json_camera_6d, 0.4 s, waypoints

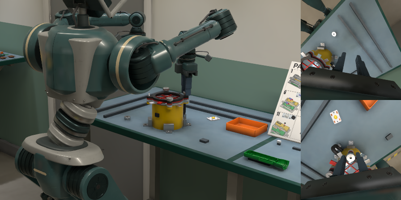R 141 -35 1975, 0 96 28, 30 27 -92, 32. L -56 -134 2121, -2 96 28, 8 -28 96, 31. Base. Camera 659, 1 -96 -28
{"right": {"position": [0.141, -0.035, 1.975], "rotation": [0.954, -0.080, 0.289, 0.299, 0.270, -0.915], "gripper": 0.032}, "left": {"position": [-0.056, -0.134, 2.121], "rotation": [-0.997, -0.036, 0.068, 0.076, -0.282, 0.956], "gripper": 0.031}, "base": [0.000, 0.000, 0.000]}

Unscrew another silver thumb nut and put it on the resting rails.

{"right": {"position": [0.141, -0.035, 1.975], "rotation": [0.813, 0.173, -0.556, -0.582, 0.229, -0.780], "gripper": 0.022}, "left": {"position": [-0.056, -0.134, 2.121], "rotation": [-0.997, -0.036, 0.068, 0.076, -0.282, 0.956], "gripper": 0.031}, "base": [0.000, 0.000, 0.000]}
